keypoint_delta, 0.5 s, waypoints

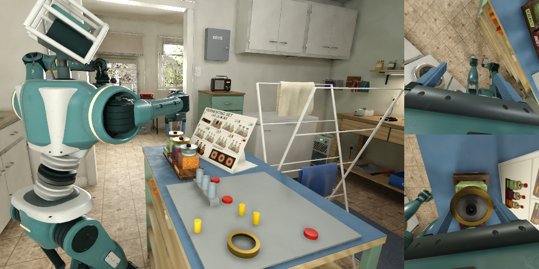R -140 328 1262, 0 100 0, 84 0 54, 87. L -493 182 1179, 0 100 0, 87 0 -49, 110. Base. Camera 469, 1 25 97, 100 -3 0

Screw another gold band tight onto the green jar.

R500500500494500486506500514 L500500500 B500500500
